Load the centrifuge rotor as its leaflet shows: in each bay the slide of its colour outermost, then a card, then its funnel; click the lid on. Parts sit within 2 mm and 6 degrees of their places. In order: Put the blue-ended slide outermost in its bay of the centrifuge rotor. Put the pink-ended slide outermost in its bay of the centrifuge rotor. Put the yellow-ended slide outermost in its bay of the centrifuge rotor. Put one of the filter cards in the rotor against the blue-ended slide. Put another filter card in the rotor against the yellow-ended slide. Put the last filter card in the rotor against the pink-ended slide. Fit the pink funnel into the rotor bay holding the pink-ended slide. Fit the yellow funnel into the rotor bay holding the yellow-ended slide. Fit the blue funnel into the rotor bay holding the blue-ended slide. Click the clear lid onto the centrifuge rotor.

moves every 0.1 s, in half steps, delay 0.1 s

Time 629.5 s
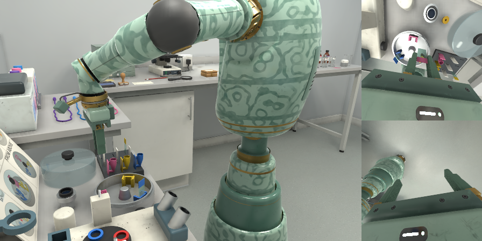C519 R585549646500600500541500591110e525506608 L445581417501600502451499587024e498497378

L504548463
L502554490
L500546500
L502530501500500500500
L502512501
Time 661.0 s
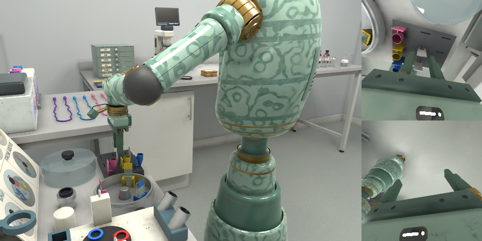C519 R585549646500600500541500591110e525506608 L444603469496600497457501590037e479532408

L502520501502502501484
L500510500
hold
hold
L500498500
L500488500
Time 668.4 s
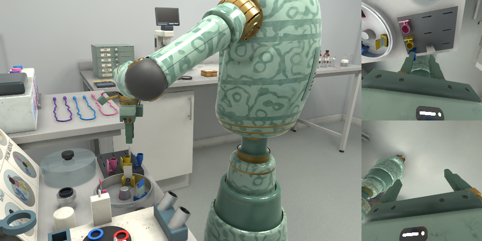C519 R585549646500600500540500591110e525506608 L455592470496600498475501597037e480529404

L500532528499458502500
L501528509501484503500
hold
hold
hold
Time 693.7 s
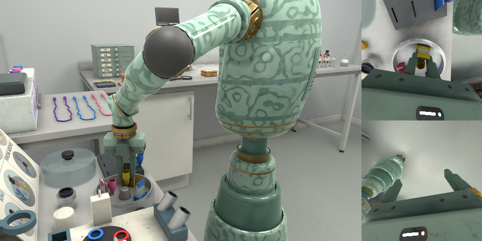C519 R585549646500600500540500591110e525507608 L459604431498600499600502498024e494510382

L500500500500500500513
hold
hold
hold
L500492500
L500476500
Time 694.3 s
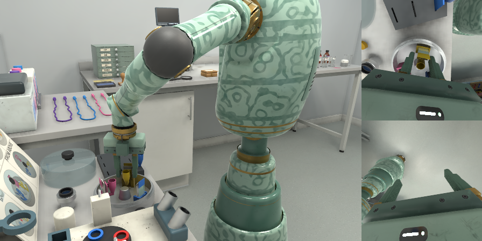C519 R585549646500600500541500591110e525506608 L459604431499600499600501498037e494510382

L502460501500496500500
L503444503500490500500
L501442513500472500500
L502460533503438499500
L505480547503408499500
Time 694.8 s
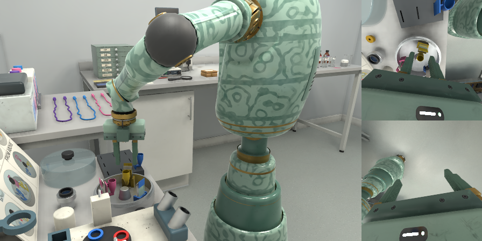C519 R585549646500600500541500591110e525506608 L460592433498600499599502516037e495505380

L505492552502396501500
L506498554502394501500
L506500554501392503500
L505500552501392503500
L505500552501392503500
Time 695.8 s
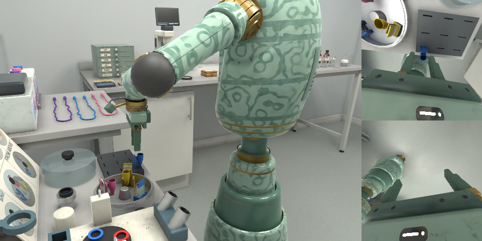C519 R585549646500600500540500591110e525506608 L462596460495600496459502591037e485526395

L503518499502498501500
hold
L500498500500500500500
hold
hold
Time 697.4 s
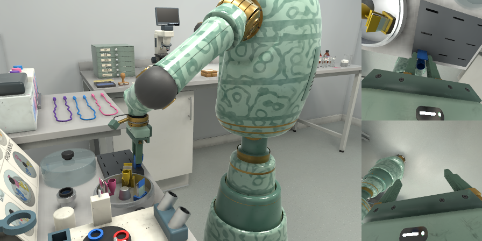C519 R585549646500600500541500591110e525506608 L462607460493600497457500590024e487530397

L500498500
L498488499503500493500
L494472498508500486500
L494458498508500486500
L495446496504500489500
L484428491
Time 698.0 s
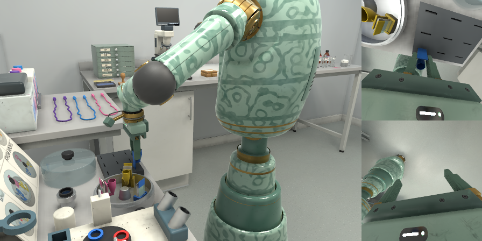C519 R585549646500600500540500591110e525506608 L461600460502600501457500590024e485525395

L474416485501506498500
L474426472500538500500
L483446461499576502500
L496468457499598502500
L506486457499606502500
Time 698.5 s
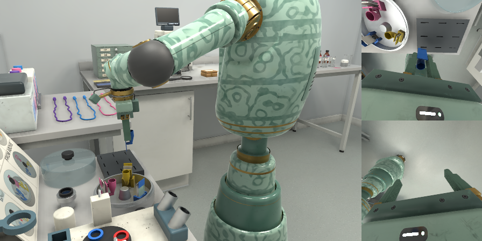C519 R585549646500600500540500591110e525506608 L456582453503600500495500600024e486514389

L510496459499608502500
L511500461501610503500
L513500462501610503500
L513500462501608503500
L513500462502608501500
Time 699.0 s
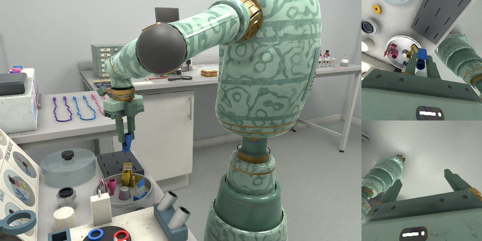C519 R585549646500600500540500591110e525506608 L459581442500600497583502555024e493506382

L512500464502610501500
L512498464502610501500
L513498462503610499500
L515500463503610499500
L513500462503610499500
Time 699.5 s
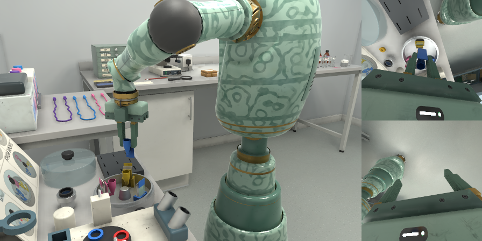C519 R585549646500600500541500591110e525506608 L462581432499600499590501456024e499495377

L513500462501610498500
L516498461501610498500
L516500461501610498500e521472491
L513502462501608498500e517480494
L513514462499606497500e510490497
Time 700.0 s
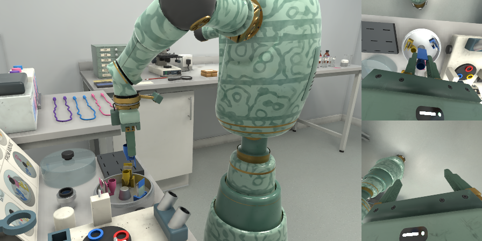C519 R585549646500600500541500591110e525506608 L466581421502600499507499400024e504487375

L514528465499596497500
L506542479498562499500
L504552491498530499500
L503550497
L502540501
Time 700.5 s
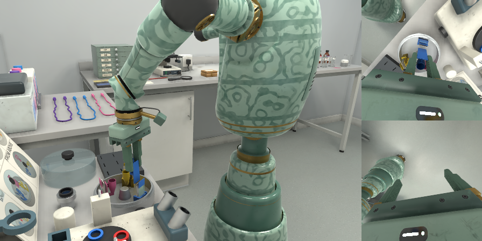C519 R585549646500600500541500591110e525506608 L468592415503600496448499414024e502492375

L502522501
hold
hold
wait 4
L500500500
L503504499
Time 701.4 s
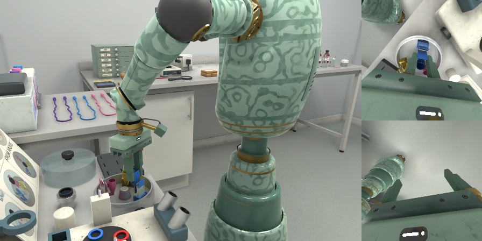C519 R585549646500600500541500591110e525506608 L468596415503600496449498414024e501494376

L503506499501500498500
L503506499
L502506501
L502506501
L501508498
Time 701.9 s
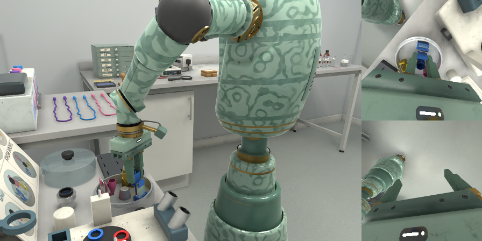C519 R585549646500600500540500591110e525506608 L469598415504600497449499414024e501495376

L501510498499500502500
L501510498501500503500
L503508499503500503500
L503510499
L502510501
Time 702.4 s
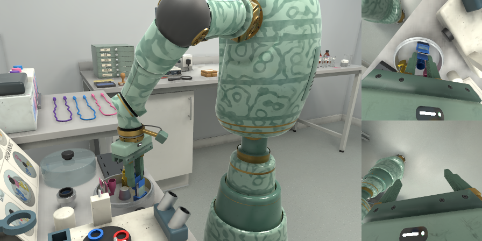C519 R585549646500600500540500591110e525506608 L469600415502600498449499414024e501496376

L500510500499500502500
L501510498
L502512501
L502510501
L500508500
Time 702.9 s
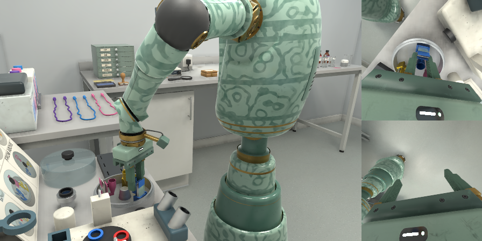C519 R585549646500600500541500591110e525506608 L469604415501600497449498414024e500498377

L501506498
L500504500
hold
hold
L500500500502500501513
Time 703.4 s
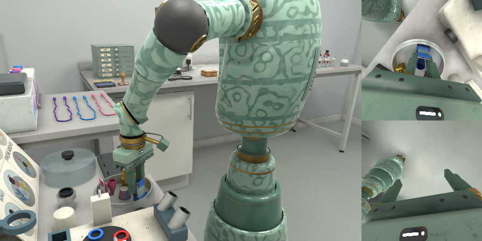C519 R585549646500600500541500591110e525506608 L469605415501600497449498414024e500499377

hold
hold
hold
L503496499
L503484499
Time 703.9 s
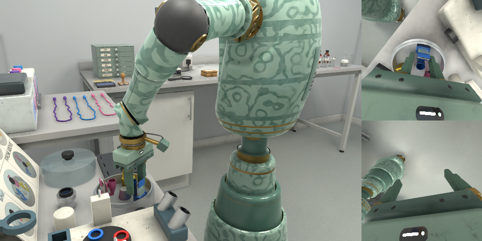C519 R585549646500600500541500591110e525506608 L469605415501600498449499414037e500498377

L500468500
L497452501500498500500
L494444504500492500500
L474452516500466500500
L451466530500434500525
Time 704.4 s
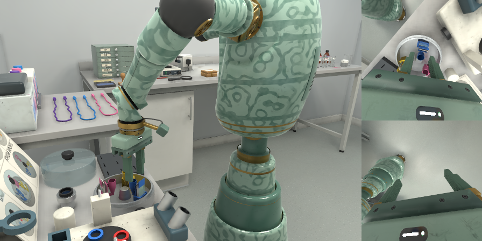C519 R586549646500600500541500591110e525506608 L467593416500600498459498409037e502492375

L436482541500414500500
L430494545500406500500
L428500546500402500500
L428500546499400502500
L428500546499400502500
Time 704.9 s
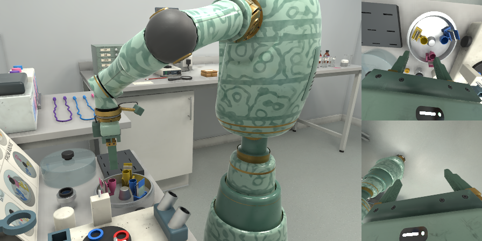C519 R585549646500600500540500591110e525506608 L448591428501600499545499411062e493507381

L428500546499400502500e458546541
L428500546499400502500
L428498546499400502500
L430498545499400502500
L428500544499400502500
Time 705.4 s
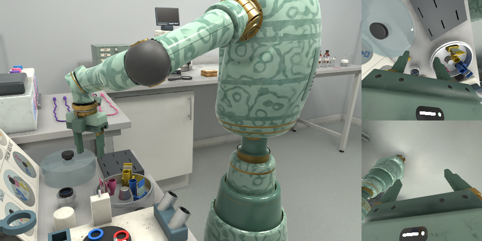C519 R585549646500600500540500591110e525506608 L428590441500600500599500486062e481518396

L428500544499400502500
L428500544499402502500
L428500544499404502500
L434504540499408502500
L452512528499432502500
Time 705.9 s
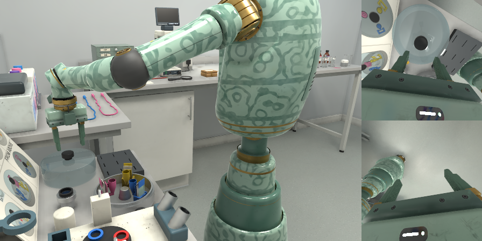C519 R585549646500600500541500591110e525506608 L408591453500600499571501570062e469523417

L472518517499462502500
L489512506499484502500
L498504499499494502500
hold
hold
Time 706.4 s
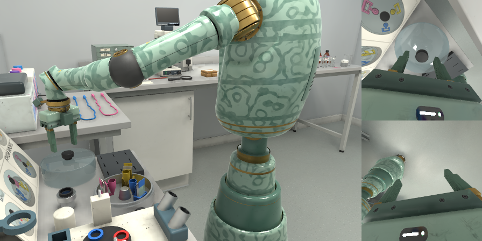C519 R585549646500600500540500591110e525506608 L404593455499600499556502583062e467524423

hold
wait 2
L507508499
L512518496
L510528496
L508534497
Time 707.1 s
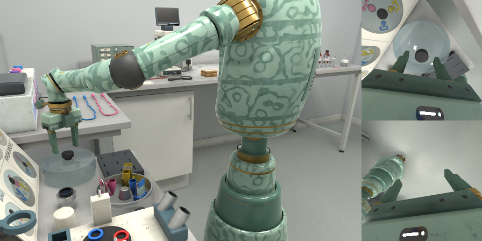C519 R585549646500600500541500591110e525506608 L406596455499600499557502582062e468526422

L504532500
L502524501
L500512500
hold
hold
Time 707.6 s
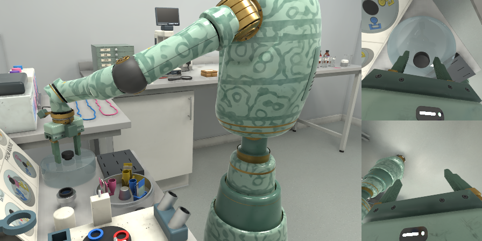C519 R585549646500600500541500591110e525506608 L406603455499600499557502582062e469528424

L500500500500500500466
hold
hold
hold
L503496499
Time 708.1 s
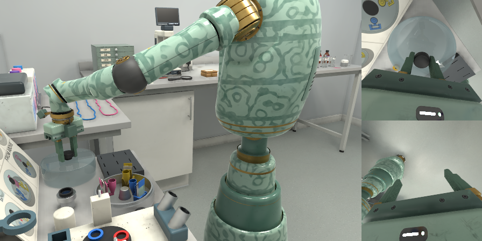C519 R585549646500600500540500591110e525506608 L406603455499600499557501582036e469528424

L501484498
L500468500
L500442500
L500422500
L500412500
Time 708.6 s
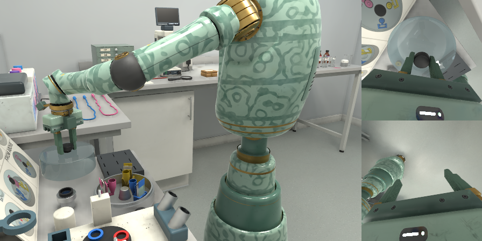C519 R585549646500600500540500591110e525506608 L406591455499600499557502582036e468524419

L505414498e496458473
L528430483
L554450463
L574472450
L585490444
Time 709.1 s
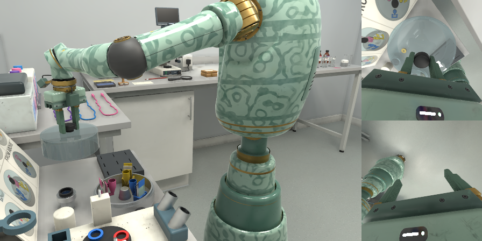C519 R585549646500600500540500591110e525506608 L417576448498600498557502582036e473515403

L590498443
L590498443
L588498441
L588498441
L590498441
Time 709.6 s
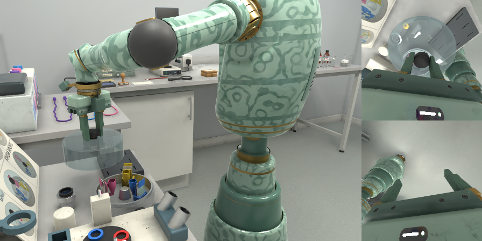C519 R585549646500600500541500591110e525506608 L441576432498600498557502582036e490504383

L588500443501500498500
L579510448
L567524456
L541540473
L514552491
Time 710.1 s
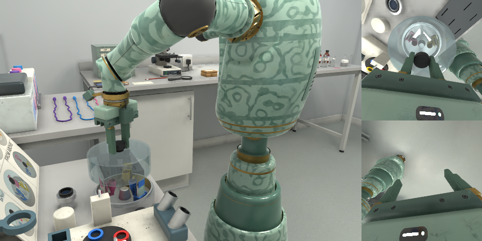C519 R586549646500600500541500591110e525506608 L459581420499600499557502582036e503491375

L501548498
L500534500
L502516501
hold
hold
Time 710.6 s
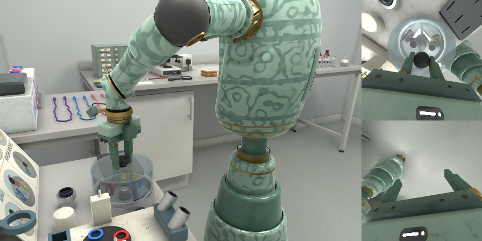C519 R585549646500600500540500591110e525506608 L459589420499600499557502582036e500495376

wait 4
L500500500
L503502499
L503506499
L503508499
L502508501
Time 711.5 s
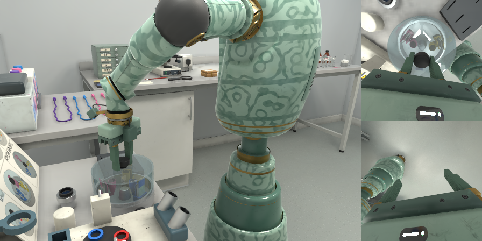C519 R585549646500600500541500591110e525506608 L460591420499600499557502582036e500496376

L502508501
L502508501
L502508501
L500508500
L500508500
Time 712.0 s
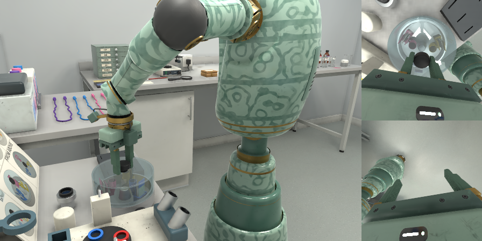C519 R585549646500600500541500591110e525506608 L460593420499600499557502582036e499497377

L503498499
hold
hold
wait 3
L501502498
L501508498
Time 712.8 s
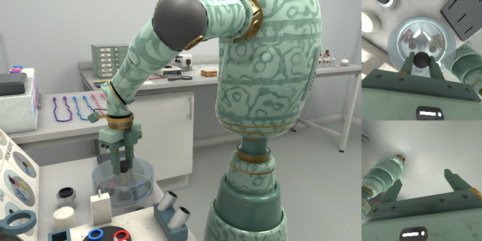C519 R585549646500600500541500591110e525506608 L460593420499600499557502582036e499497377

L503514499
L503520499
L503524499
L503528499
hold
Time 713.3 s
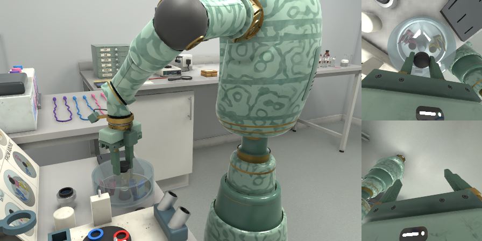C519 R586549647500600500540500591110e525507608 L460594420498600499557502582036e499498377

hold
L503524499
L503518499
L503512499
L503504499
L503498499
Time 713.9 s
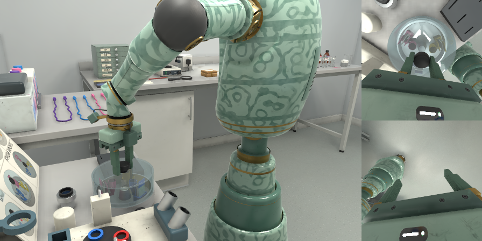C519 R585549646500600500540500591110e525507608 L460594420498600499557502582036e499497377

L503496499
L503494499
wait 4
L503498499500500500525
hold
L503490499
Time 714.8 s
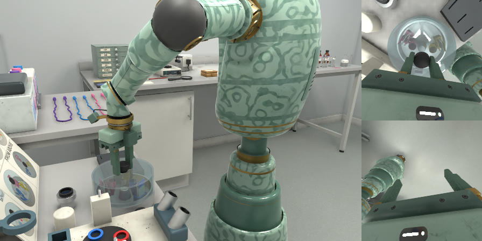C519 R585549646500600500541500591110e525506608 L460594420499600499557502582054e499497377

L500478500
L498462499
L500450500
L507442503
L515440506
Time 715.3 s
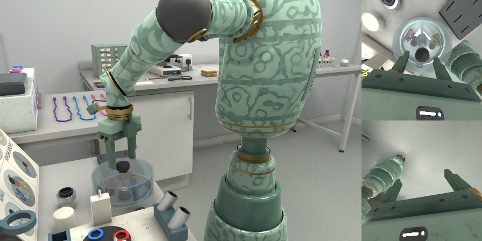C519 R585549646500600500540500591110e525506608 L460584420498600499557502582061e503491375

L531448515
L547460523
L554470526
L553478523
L540486518
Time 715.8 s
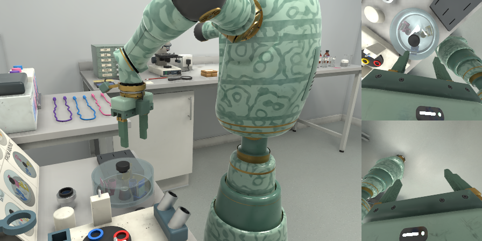C519 R585549646500600500541500591110e525506608 L471573425498600498557502582061e508483374

L525494512
L511498504
hold
hold
hold
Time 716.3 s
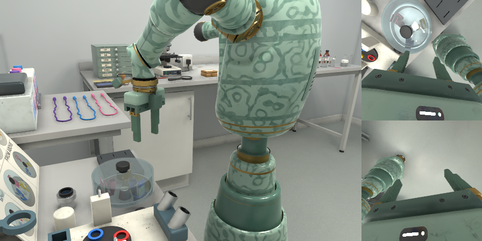C519 R585549646500600500540500591110e525506608 L476571427498600499557502582061e509482374

hold
hold
hold
hold
L500500500
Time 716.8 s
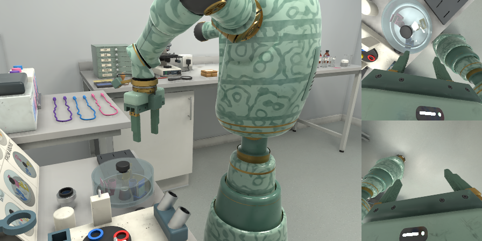C519 R585549646500600500541500591110e525506608 L476571427499600499557502582061e509483374

hold
hold
hold
hold
hold
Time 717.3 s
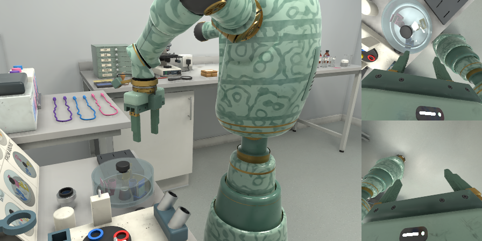C519 R585549646500600500541500591110e525506608 L476571427499600499557502582061e509483374

done
